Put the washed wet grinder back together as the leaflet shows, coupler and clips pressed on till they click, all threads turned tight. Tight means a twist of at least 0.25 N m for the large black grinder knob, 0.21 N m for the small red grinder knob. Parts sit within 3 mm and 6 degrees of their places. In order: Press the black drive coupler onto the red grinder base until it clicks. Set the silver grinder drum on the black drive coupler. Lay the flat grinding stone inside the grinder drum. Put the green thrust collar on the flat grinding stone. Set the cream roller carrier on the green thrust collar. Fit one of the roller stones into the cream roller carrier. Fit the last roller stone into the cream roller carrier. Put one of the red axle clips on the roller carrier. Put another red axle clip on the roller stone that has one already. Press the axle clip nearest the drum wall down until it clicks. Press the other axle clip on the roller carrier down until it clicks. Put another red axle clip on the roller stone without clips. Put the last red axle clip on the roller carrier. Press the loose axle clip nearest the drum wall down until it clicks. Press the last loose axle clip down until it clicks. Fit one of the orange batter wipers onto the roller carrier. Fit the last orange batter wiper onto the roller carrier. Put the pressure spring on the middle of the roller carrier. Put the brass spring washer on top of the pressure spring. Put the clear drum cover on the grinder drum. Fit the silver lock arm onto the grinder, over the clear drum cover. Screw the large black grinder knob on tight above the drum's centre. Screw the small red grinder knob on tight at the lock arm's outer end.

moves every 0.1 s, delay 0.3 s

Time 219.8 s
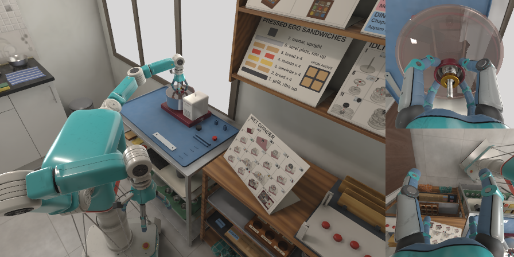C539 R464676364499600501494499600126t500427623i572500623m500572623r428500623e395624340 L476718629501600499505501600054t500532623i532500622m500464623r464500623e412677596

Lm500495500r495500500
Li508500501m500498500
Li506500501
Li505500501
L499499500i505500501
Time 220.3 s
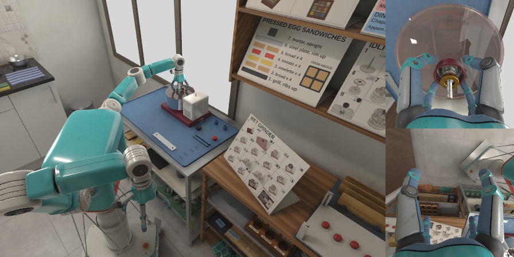C539 R464676364499600501494499600126t500427623i572500623m500572623r428500623e395624340 L476718629501600499505501600069t500540623i539500622m500458623r459500623e412677596

L499498500
L499489500
L499476500i501500500
L499463498i498500499
L498457493i497500499
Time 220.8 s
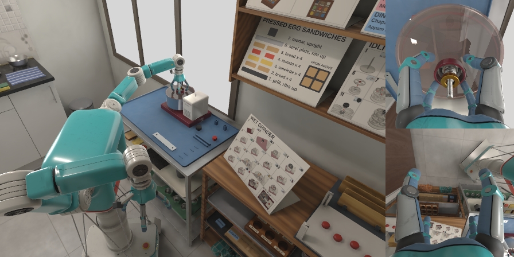C539 R464676364499600501494499600126t500427623i572500623m500572623r428500623e395624340 L476717629501600499505501600069t500541623i545500624m500458623r458500623e413676596

L493462476i497500500
L488472458
L484492447
L484511442500500501500
L484525441
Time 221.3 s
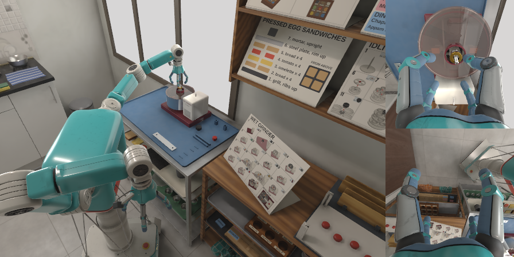C539 R464676364499600501494499600126t500427623i572500623m500572623r428500623e395624340 L474699619501600500505500600069t500541623i542500623m500458623r458500623e409670596

L484531442
L483533443
L484533443
L485533443
L485532444
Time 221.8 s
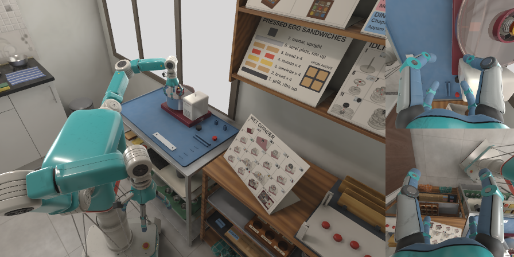C539 R464676364499600501494499600126t500427623i572500623m500572623r428500623e395623340 L465711588501600501505499600069t500541623i542500623m500458623r458500623e394665597

L484533444
L485533445
L485534446e526523502
L486535448e532528500
L489532459e530528498
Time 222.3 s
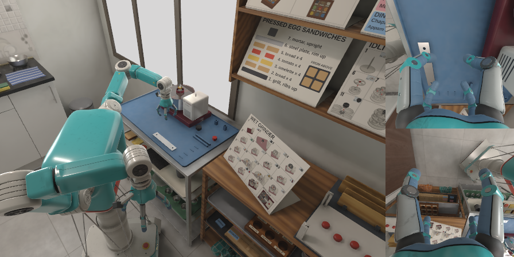C539 R464676364500600501494499600126t500427623i572500623m500572623r428500623e395624340 L458729558501600500505500600069t500541623i542500623m500458623r458500623e397669598

L492529471
L495517484
hold
L499500500
hold
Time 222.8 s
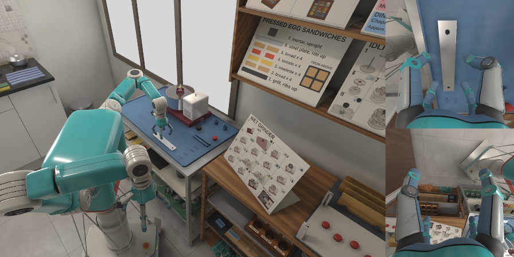C539 R464676364499600501494499600126t500427623i572500623m500572623r428500623e395624340 L453745539501600500505500600069t500541623i542500623m500458623r458500623e411682597

hold
L500506501500500501500i499500500r501500501
L500514501
L500518501m500501500r501500500
L500517501
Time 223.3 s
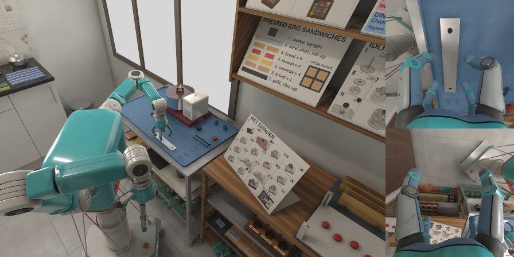C539 R464676364500600501494499600126t500427623i572500623m500572623r428500623e395624340 L453746539500600500505500600069t500541623i542500623m500458623r458500623e411683597

L500514500501499500500
L500511500
L499507500500500500500
L499502500
hold
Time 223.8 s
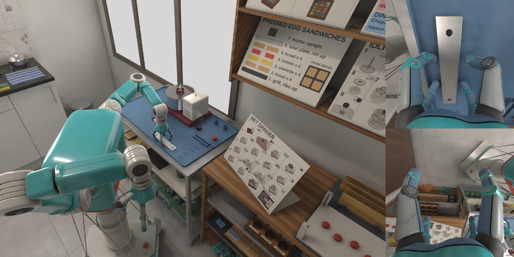C539 R464676364499600501494499600126t500427623i572500623m500572623r428500623e395624340 L453755539499600500504500600069t500541623i541500623m500459623r459500623e412688597

hold
Lt500495500i495500500m500505500r505500500
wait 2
Lt500496500m500505500
Lt500496500i495500500m500505500r505500500
Lt500496500i499500500
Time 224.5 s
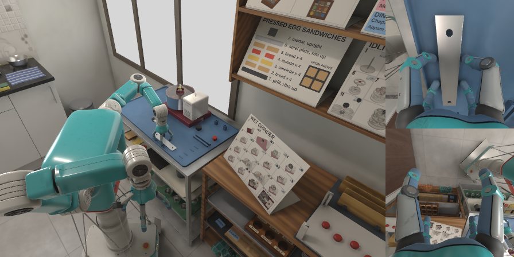C539 R464676364500600501494499600126t500427623i572500623m500572623r428500623e395624340 L453755539500600500504500600062t500537623i540500623m500461623r461500623e412688597

Lt500496500i500500501m500505500
Lt500501500i500500501m500505500r505500500
Li499500500m500505500
Lm500505500r505500500
Lm500501500r505500500
hold
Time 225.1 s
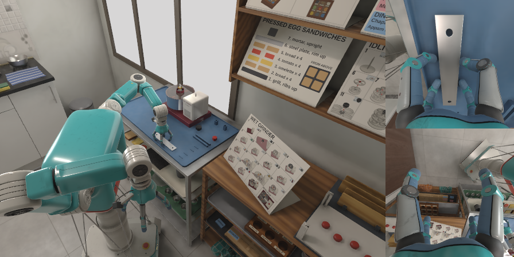C539 R464676364500600501494499600126t500427623i572500623m500572623r428500623e395624340 L453755539500600500504500600055t500533623i540500623m500465623r465500623e412688597

Lr505500500
L499501501
Lr505500500
Li499500500r505500500
Li499500500r506500500
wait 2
Lt500497499i494500499m500506498r507500498
Lt500484495i476500493m500524491r524500490
Lt500474489i462500484m500538481r538500479
Lt500472486i462500480m500542475r542500473
Li464500482r541500475
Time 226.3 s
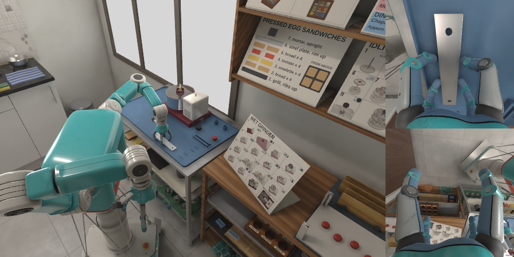C539 R464676364499600501494499600126t500427623i572500623m500572623r428500623e395624340 L453755539501600500504500600053t500532622i537500623m500467623r468500623e412688597

L499494501
L499482502t500475487i464500481m500540476r540500475
L502466507t500476488
L507452517
L512447529
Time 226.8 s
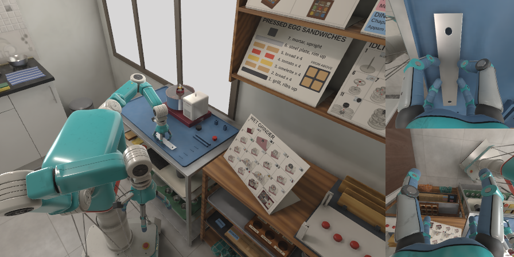C539 R464676364499600501494499600126t500427623i572500623m500572623r428500623e395624340 L453754539499600500504500600044t500526620i532500622m500469622r471500622e412688597

L515450539
L517456545
L519461549500501500500
L521465551
L521467552
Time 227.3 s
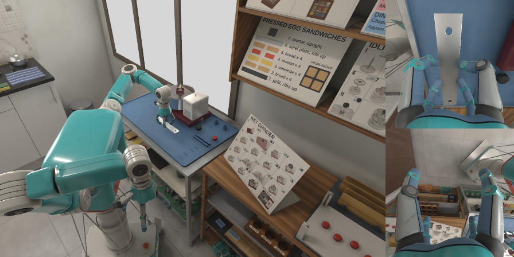C539 R464676364500600501494499600126t500427623i572500623m500572623r428500623e395624340 L460728556500600500504500600044t500526620i532500622m500469622r471500622e401671598

L521467552500500499500
L521467553
L521468553
L522470554
L521477550e527503494
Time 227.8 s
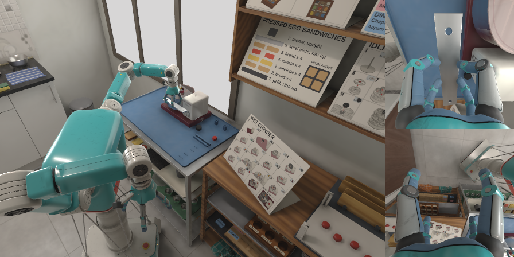C539 R464676364500600501494499600126t500427623i572500623m500572623r428500623e395624340 L471710584500600499505501600044t500526620i532500622m500469622r471500622e401669597

L516488541e523501494
L511494528e516503495
L505498513e510504498
Le501502499
hold
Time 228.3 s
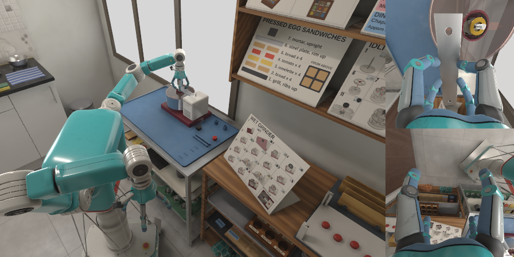C539 R464676364500600501494499600126t500427623i572500623m500572623r428500623e395623340 L480701608500600499505501600044t500526620i532500622m500469622r471500622e413671595

hold
hold
L507499506498501502500
L514500513496501504500
L518501515495501505500e537497482
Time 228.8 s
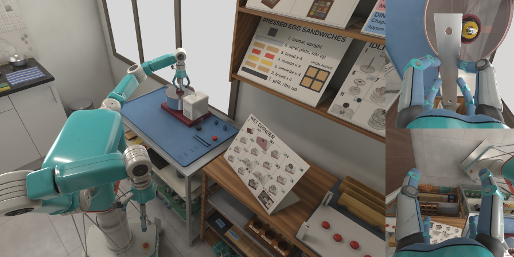C539 R464676364499600501494499600126t500427623i572500623m500572623r428500623e395624340 L480701609500600500505500600044t500526620i532500622m500469622r471500622e414671595

L516501514495501505500e541492478
L510500510497501503500e530493481
L505504505499500502500e518497489
L502506503e506501496
L501505501500500500500
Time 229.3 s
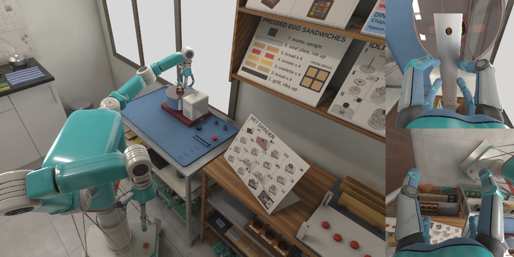C539 R464676364500600501494499600126t500427623i572500623m500572623r428500623e395623340 L488702615492599491506509599044t500526620i532500622m500469622r471500622e432670586

L499503500
hold
hold
hold
L500505500
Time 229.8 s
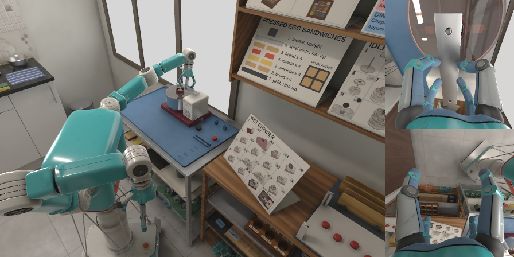C539 R464676364499600501494499600126t500427623i572500623m500572623r428500623e395623340 L488705616491599491506510599044t500526620i532500622m500469622r471500622e433670585

L500511500
L500512500
L500508501
L500503500
hold
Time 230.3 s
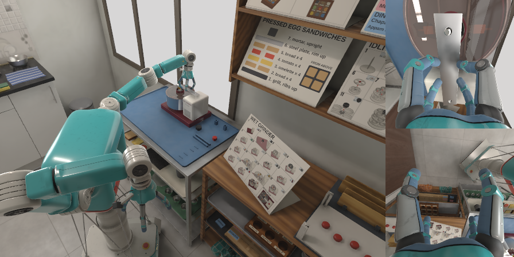C539 R464676364500600501494499600126t500427623i572500623m500572623r428500623e395623340 L488708616491599491506509599044t500526620i532500622m500469622r471500622e432672586

hold
hold
L500502501m500540477
Lt500485494i472500488m500531485r531500484
Lt500499500i490500498m500511497r510500496
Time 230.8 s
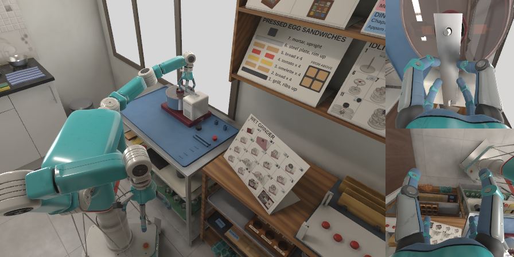C539 R464676364500600501494499600126t500427623i572500623m500572623r428500623e395623340 L488709616491599491506509599044t500526620i532500622m500469622r471500622e431673587

Lt500510502i504500501m500496500r493500500
Lt500513503i506500501m500493501r491500501
Lt500514503i506500501m500493501r490500501
Lm500495501r492500501
Lt500501500i501500500m500499500r498500500
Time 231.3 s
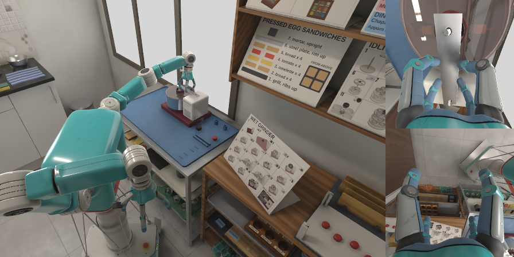C539 R464676364500600501494499600126t500427623i572500623m500572623r428500623e395623340 L488710616491599491506509599055t500533622i535500623m500465623r467500622e431673587

Lt500498500
hold
L499497500r501500500
L499487499
L499476500
